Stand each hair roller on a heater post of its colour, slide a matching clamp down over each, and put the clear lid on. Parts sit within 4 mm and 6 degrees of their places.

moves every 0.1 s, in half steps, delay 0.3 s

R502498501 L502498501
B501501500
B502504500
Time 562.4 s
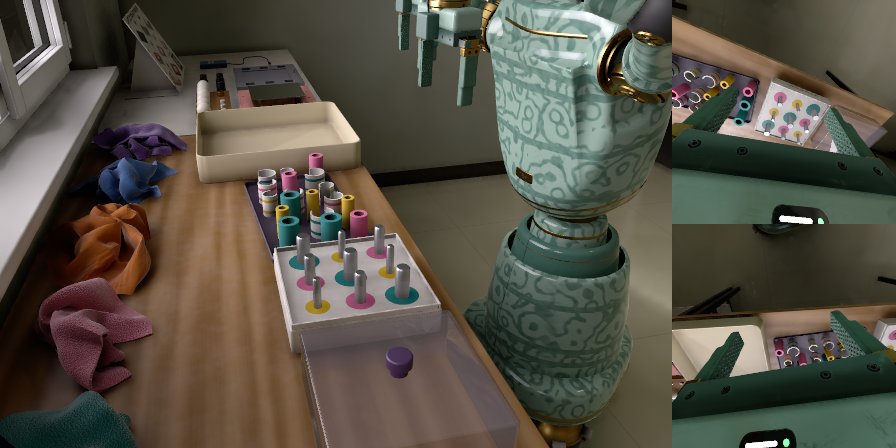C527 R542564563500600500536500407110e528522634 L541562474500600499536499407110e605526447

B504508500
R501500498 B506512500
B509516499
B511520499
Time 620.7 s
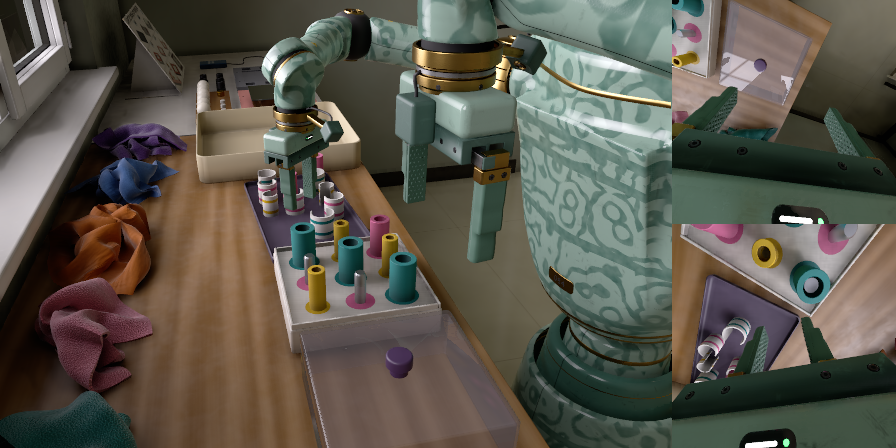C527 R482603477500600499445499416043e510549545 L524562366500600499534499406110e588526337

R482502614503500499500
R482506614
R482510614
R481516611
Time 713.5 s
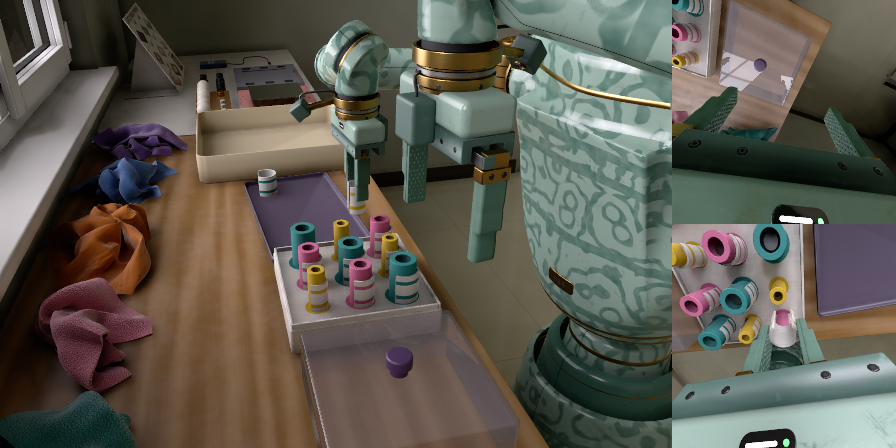C527 R506596460501600500467500594031e503563530 L524562366500600499534499406110e588526337

R485504495499500497500
R492504498
R496504498
R500506500
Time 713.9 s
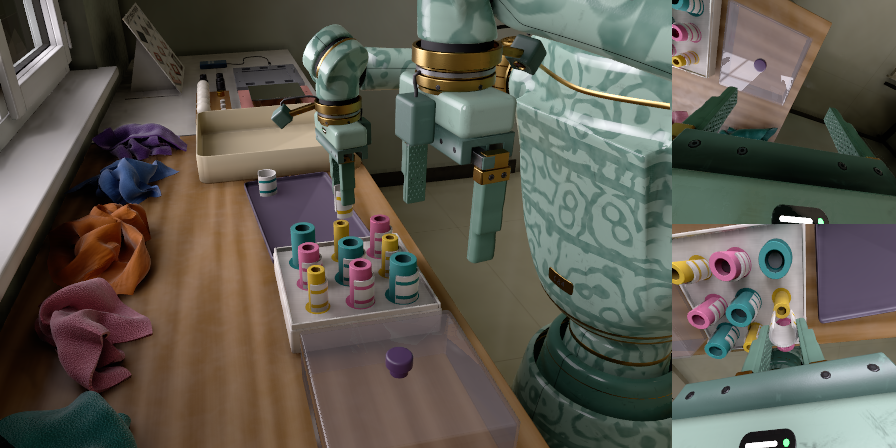C527 R501597458504600500467501594031e503563528 L524562366500600499534499406110e588526337

R502512501
R502514501
R502510501
hold
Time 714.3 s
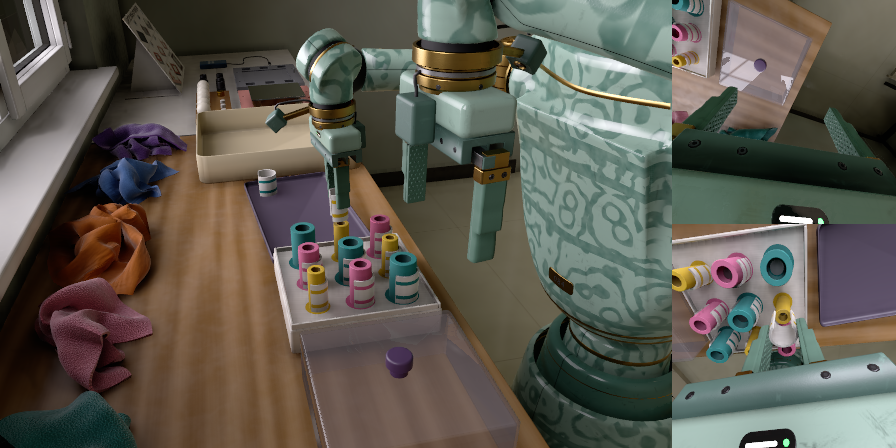C527 R500599458504600500467501594031e503564528 L524562366500600499534499406110e588526337

hold
hold
R500518500
R502538501
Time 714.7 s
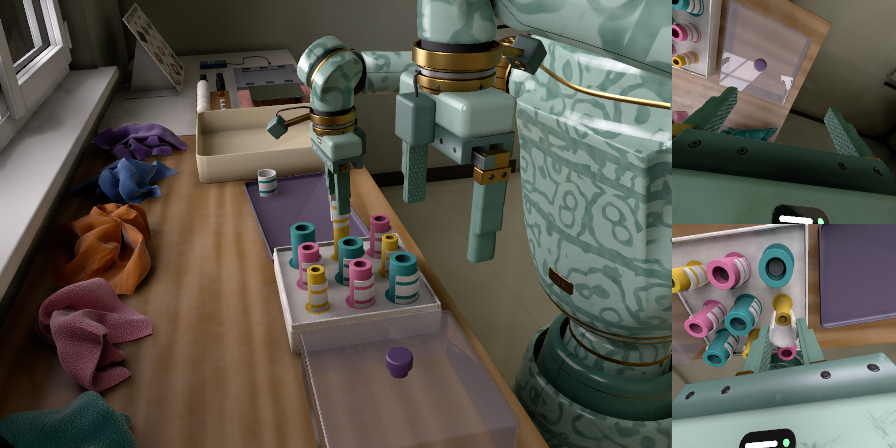C527 R500601458504600500467501594031e503565528 L524562366500600499534499406110e588526337

R502560501
R501568503
R501558503503500499507
R501540503502500501506e504528500
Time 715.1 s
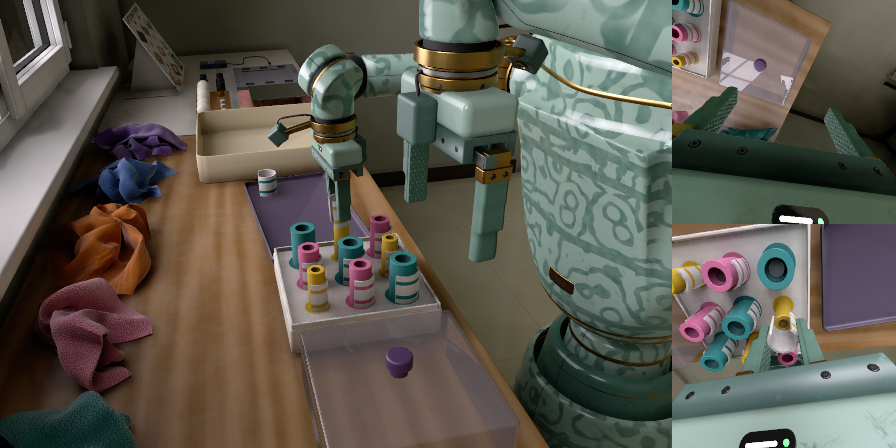C527 R500607458504600500467502595031e504569529 L524562366500600499534499406110e588526337

Re504518500
hold
R498502504
hold
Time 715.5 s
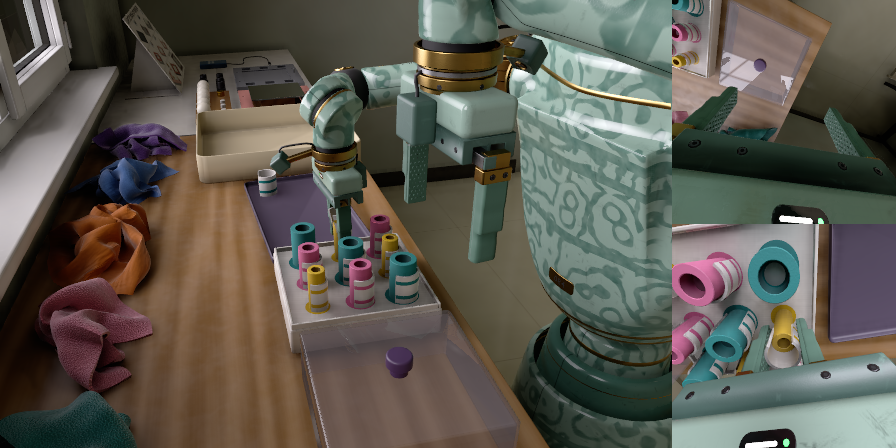C527 R500615458504600500467501594031e505575529 L524562366500600499534499406110e588526337

hold
hold
R500500500500500500500
hold
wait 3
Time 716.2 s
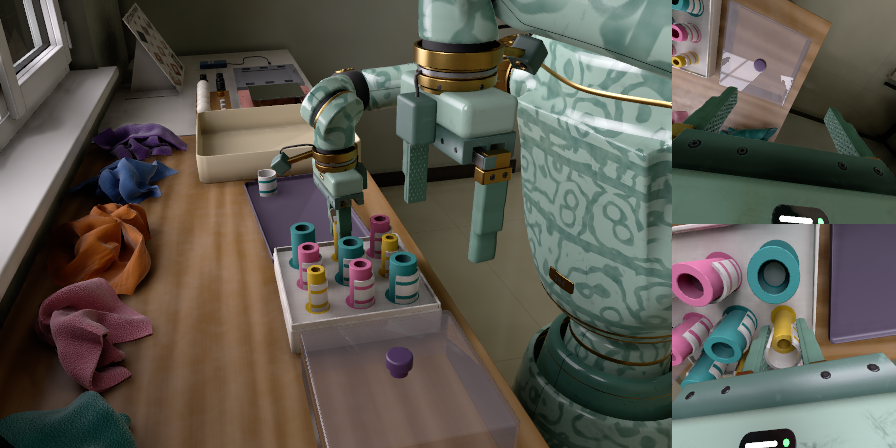C527 R500615458504600500467501594031e505575529 L524562366500600499534499406110e588526337

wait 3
R500500500500500500510
R500500500500500500508
hold
hold
R502490501
R499466502500500504500
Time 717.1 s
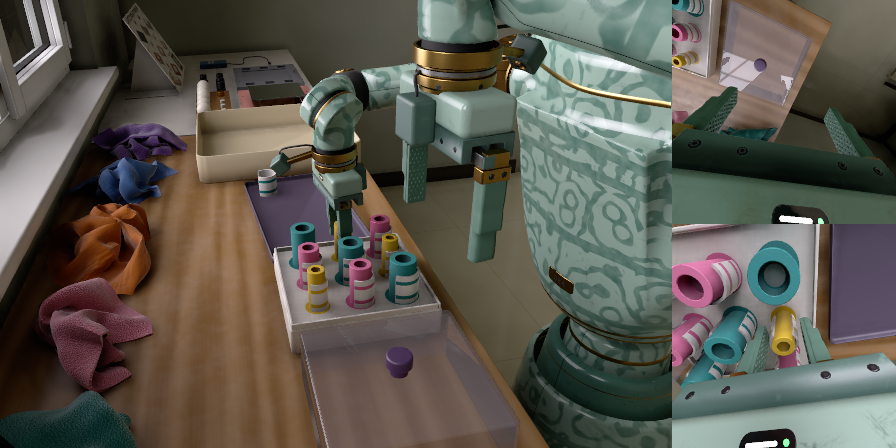C527 R500616458504600500467501594039e505575529 L524562366500600499534499406110e588526337

R495444506500502509500
R491440518
R484452537501502503500
R470474565
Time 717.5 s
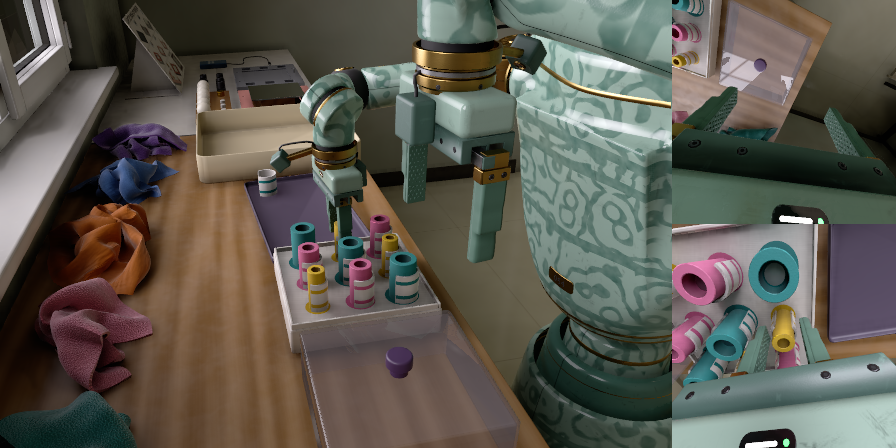C527 R500611458502600500467501595039e504571529 L524562366500600499534499406110e588526337

R459490587500502500518
R456498599500504500500
R456498599
R456498599502502501500
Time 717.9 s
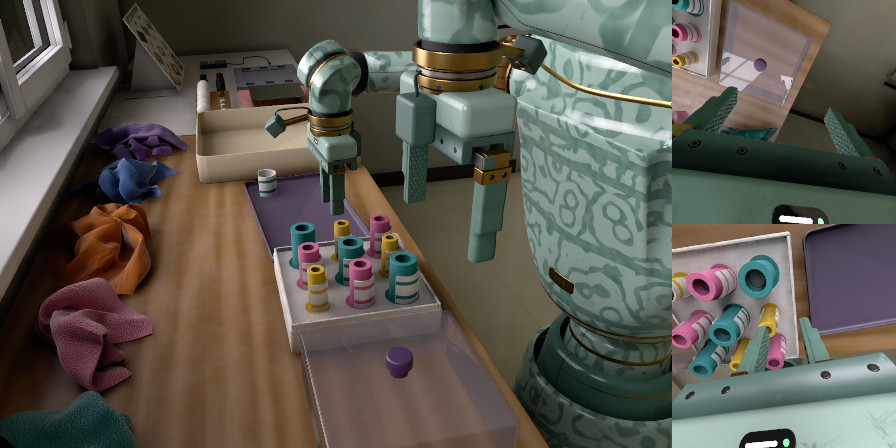C527 R495603468500600500469500595040e507565540 L524562366500600499534499406110e588526337

R456498599502504501500
R455500600
R455500600500502500500
R456500599500504500500
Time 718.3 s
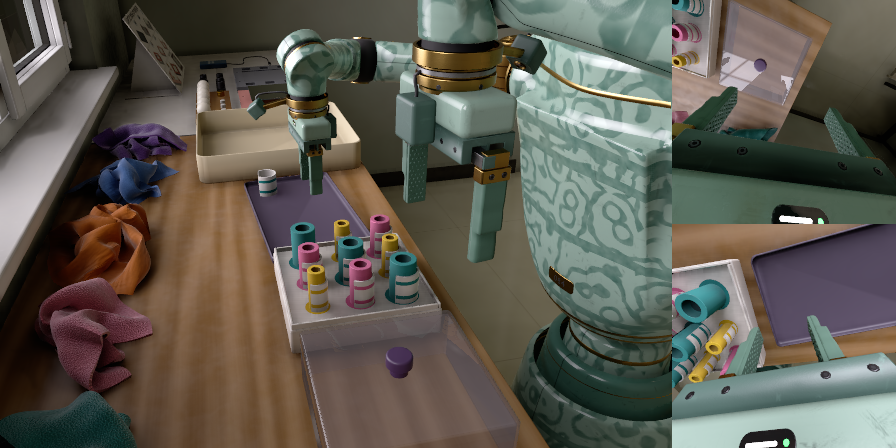C527 R485603489500600500471500596057e515563556 L524562366500600499534499406110e588526337

R454502598502504501500
R454506598
R456510599502502501500
R457516597502504501500
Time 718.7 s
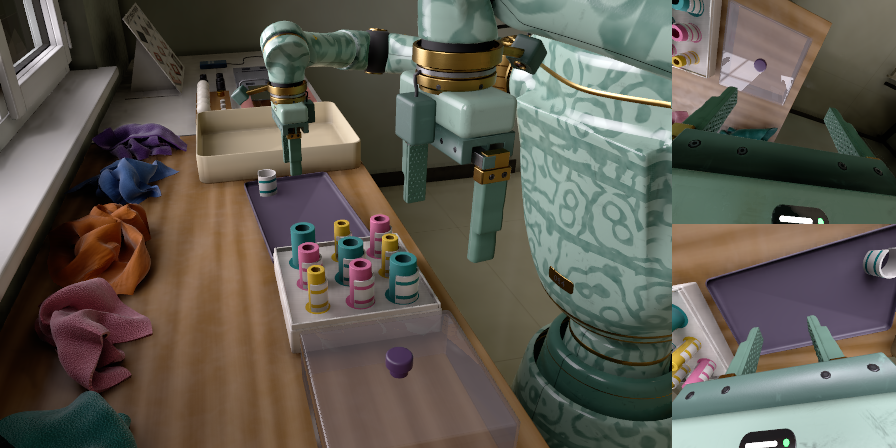C527 R475603511500600499473501596057e523562566 L524562366500600499534499406110e588526337

R456522594
R459534587502504501500
R464546576
R476554553500502500500
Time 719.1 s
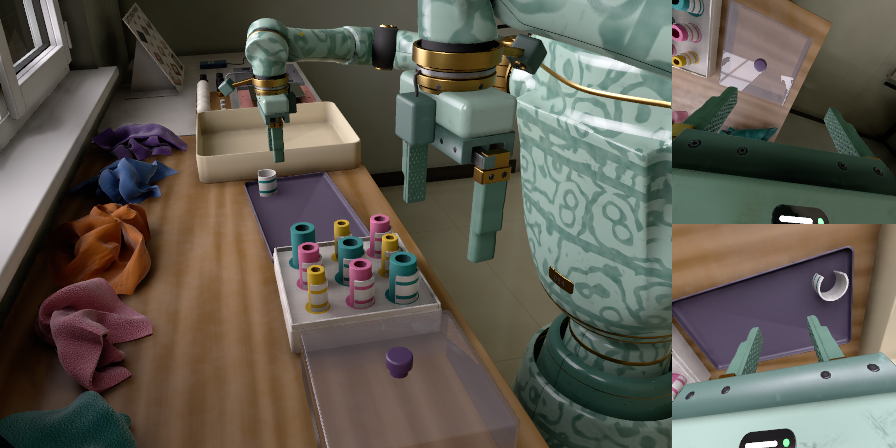C527 R465606532500600500475500597057e527562570 L524562366500600499534499406110e588526337

R488552530500502500500
R495532511
hold
hold
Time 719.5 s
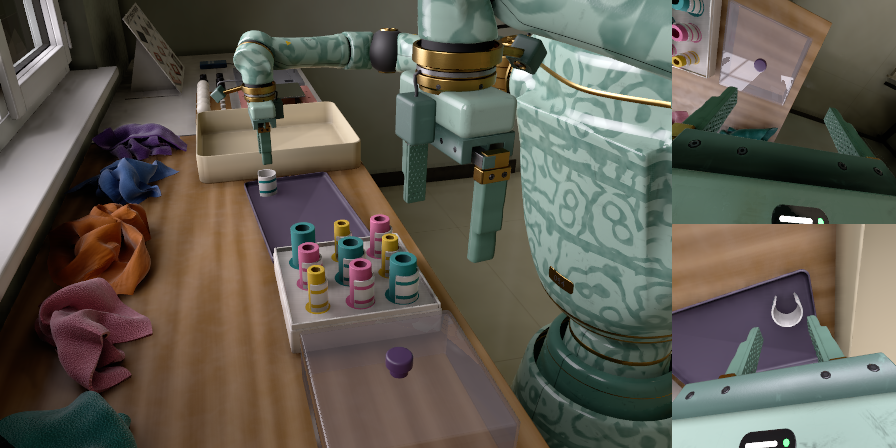C527 R458616546501600500477501597057e527565570 L524562366500600499534499406110e588526337

hold
R503514499
R504530497
R504536497
